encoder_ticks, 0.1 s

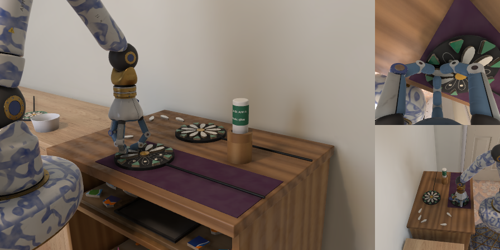R joints -18 17 -22 132 8 36 77, 371 -16 15, -7 -2 -100, 6 -100 2, 17, tips 0 -15 132, 13 7 132, -17 9 133. Torso joints 489. Base. Camera -233 -760 391, 72 62 -31, 65 -76 -3
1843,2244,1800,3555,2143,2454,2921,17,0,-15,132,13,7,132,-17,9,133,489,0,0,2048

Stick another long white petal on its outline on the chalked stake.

1846,2249,1803,3559,2148,2443,2916,2,0,-13,130,8,8,130,-9,4,128,489,0,0,2048
